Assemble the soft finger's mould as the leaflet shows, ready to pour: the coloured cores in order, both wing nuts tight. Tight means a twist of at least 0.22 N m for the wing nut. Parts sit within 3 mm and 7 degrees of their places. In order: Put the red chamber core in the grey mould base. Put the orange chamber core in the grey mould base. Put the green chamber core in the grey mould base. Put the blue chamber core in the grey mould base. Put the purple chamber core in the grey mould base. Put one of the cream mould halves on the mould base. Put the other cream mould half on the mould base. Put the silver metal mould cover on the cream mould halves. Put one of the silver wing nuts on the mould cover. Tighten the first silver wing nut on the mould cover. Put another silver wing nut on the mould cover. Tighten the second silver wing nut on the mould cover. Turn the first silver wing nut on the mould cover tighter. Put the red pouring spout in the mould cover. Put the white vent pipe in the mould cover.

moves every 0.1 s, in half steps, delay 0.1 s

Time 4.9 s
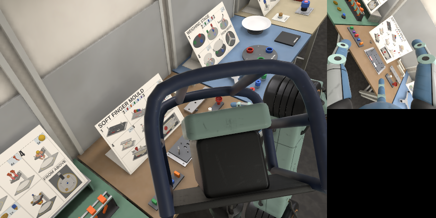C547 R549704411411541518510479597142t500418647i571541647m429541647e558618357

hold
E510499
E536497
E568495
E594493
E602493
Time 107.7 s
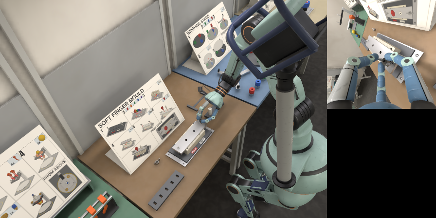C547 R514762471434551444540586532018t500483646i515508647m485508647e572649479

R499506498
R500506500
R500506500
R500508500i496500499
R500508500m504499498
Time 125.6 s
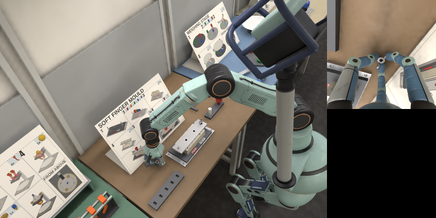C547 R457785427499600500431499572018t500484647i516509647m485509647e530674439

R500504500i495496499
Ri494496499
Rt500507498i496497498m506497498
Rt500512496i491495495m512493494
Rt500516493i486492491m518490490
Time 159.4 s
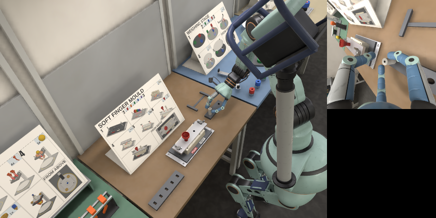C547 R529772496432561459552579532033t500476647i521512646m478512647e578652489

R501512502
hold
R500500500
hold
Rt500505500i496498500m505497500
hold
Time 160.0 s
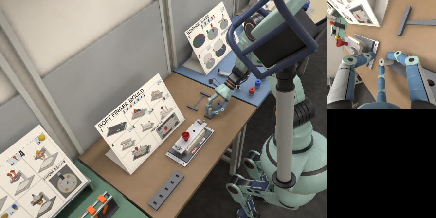C547 R529774497432561459552579532033t500476647i521512646m479512647e577654491

Rt500505500i496497500m505497500
Rt500504500i496497500m504498500
Rt500503499i497498499m504498498
Rt500504498i496498498m505497497
Rt500503499i495498498m506497498
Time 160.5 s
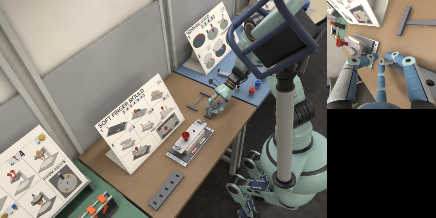C547 R529774497432561459552579532020t500483646i516509646m485508647e577654491

hold
hold
hold
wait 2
R500498500
R500490500
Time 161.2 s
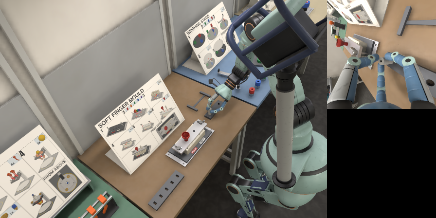C547 R529774497432561459552579532017t500485646i516508646m485507647e577654491

R500476500
R500456500
R500438497
R491422486
R480414470498498501500
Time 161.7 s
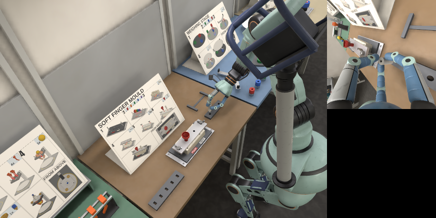C547 R529765496432562460552579532017t500485646i516508646m485507647e580648484

R465434446498490501500
R452458428500482500500m504499498
R445480419500480500500
R441494414498480501500
R442500416498482501500
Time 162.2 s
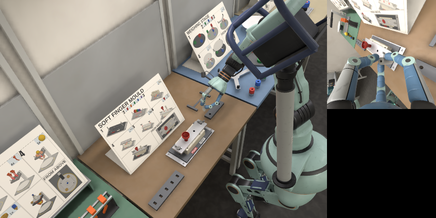C547 R519750481437562453549578538017t500485646i516508646m485507646e583640467

R447504422498484501500
R456514432498486501500
R465526449498488501500
R478532471
R491532486500498500500
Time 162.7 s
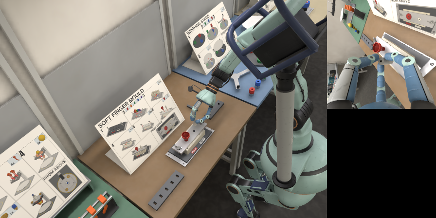C547 R506753461445561444543579544017t500485646i516508646m485506646e577641465

R499520496
R499508498
hold
R500502500
hold
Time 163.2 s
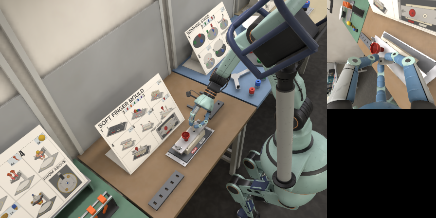C547 R504757459445561443542579544017t500485646i516508646m485506646e573643467

hold
hold
R503504500501502504500
R506510500502506506500
R504512502
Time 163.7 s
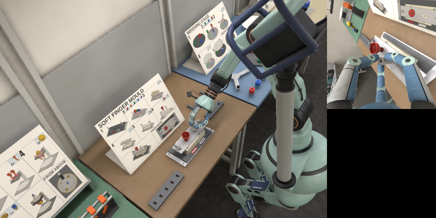C547 R505758459443560444541580544017t500485646i516508646m485506646e573644467

R501510502
R500510500
R500510500
R500508500
hold
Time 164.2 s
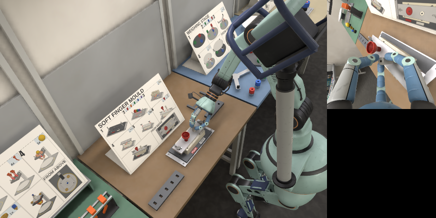C547 R505761459442560445541580544017t500485646i516508646m485507646e572645469

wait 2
R500502500
R500506500i496499499
Rt500498500i498500499m502501499
Rt500494501i502502500m498503500
Rt500492501i504504500m495505500
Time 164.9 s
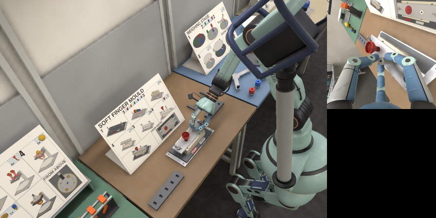C547 R505762459442560445541580544017t500485646i516508646m485507646e571645469

Ri505504501m495505501
Rm496504500
Ri502501500m498502500
Rm499500500
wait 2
R503480500
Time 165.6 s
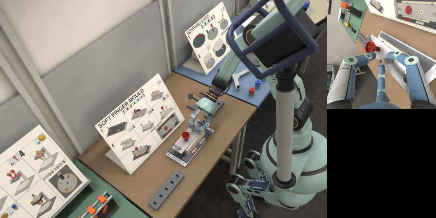C547 R505762459442560445541580544031t500477647i521512646m479512647e571645469

R508456501t500494500i505503500m495503500
R523440502t500482500i515509500m485509500
R535434504t500482500i515509500m485509500
R546438508
R552448509500500500500
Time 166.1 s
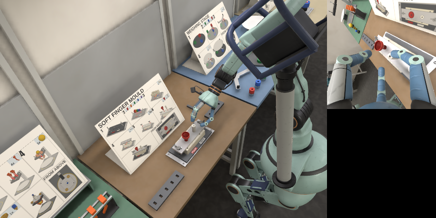C547 R510750460442560446541580544058t500462647i531518647m469518647e581639462

R548458507
R541466505
R531472505
R521480503
R511490501
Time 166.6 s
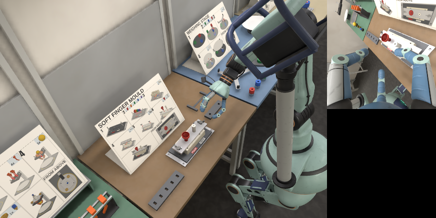C547 R522738462441560446541580544068t500458647i536521646m464521647e593634451

R504496502
R501498502
hold
hold
hold
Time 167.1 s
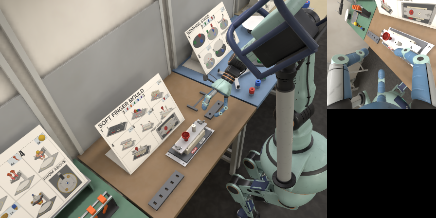C547 R523737462442560446541580544068t500458647i536521646m464521647e595634450

hold
hold
hold
hold
hold
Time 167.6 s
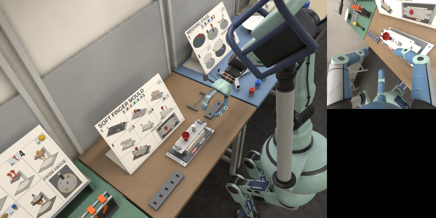C547 R523737462442560446541580544068t500458647i536521646m464521647e595634450

done
